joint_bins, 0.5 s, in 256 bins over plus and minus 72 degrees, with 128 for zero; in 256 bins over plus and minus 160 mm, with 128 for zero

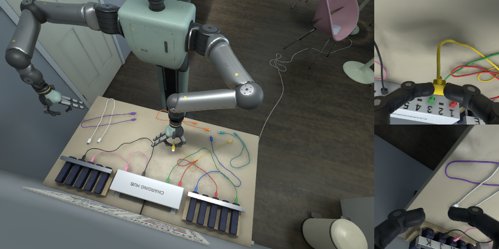R joints 104 84 -110 110 -70 3 -14, 466 -435 139, 19 16 -97, -65 76 0, 26, tips 0 -23 129, 23 101 130, 0 21 130, -23 103 129. L joints 99 40 -120 131 -67 -36 99, 467 185 91, 43 3 -90, -18 98 -6, 10, tips 0 17 130, 23 -103 129, 0 -10 131, -23 -104 128. Torso joints 770. Base. Camera 768 305 966, -46 -8 -89, -26 96 5

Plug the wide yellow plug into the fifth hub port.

128 128 128 128 128 128 128 51 128 128 128 128 128 128 128 128 128 128 128 128 121 122 131 99 152 139 78 0 128 128 128 128 128 128 128 128 128 128 128 128 129 128 128 128
